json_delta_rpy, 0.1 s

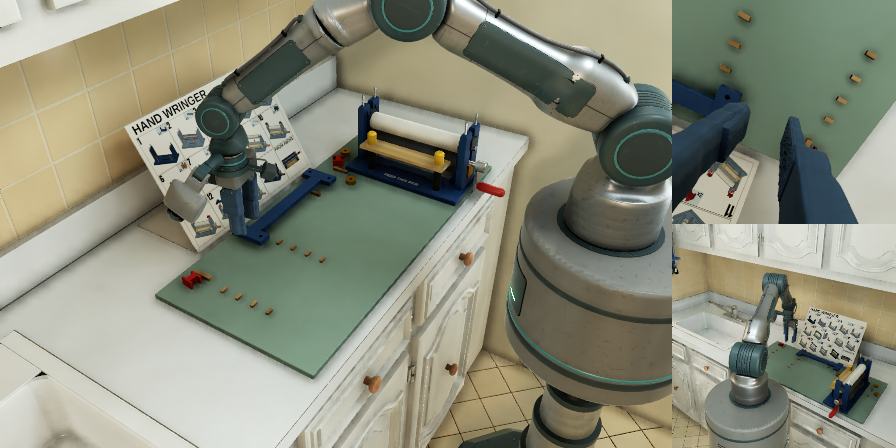R 701 18 118, -1 0 -100, 18 98 -1, 34. Base. Camera 290 936 852, 18 -78 -60, -98 -22 -2

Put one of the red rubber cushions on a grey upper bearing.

{"arm": {"position": {"x": 17.4, "y": 14.9, "z": -4.7}, "rotation": {"roll": 0.0, "pitch": 0.1, "yaw": -2.5}}}
